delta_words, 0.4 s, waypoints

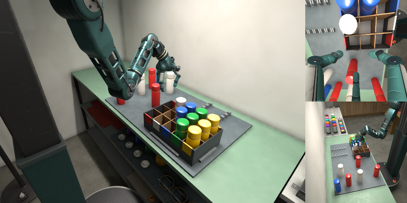R 73 407 833, 7 100 0, -99 7 -9, 75, tips 0 -46 152, 39 23 152, -40 23 152. Base. Camera 632, 0 52 85, 100 0 0

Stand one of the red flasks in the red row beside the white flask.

R left 49 away 112 ccw 8 tipleft 4 open 1t500500500i500500500m500500500 B500500500
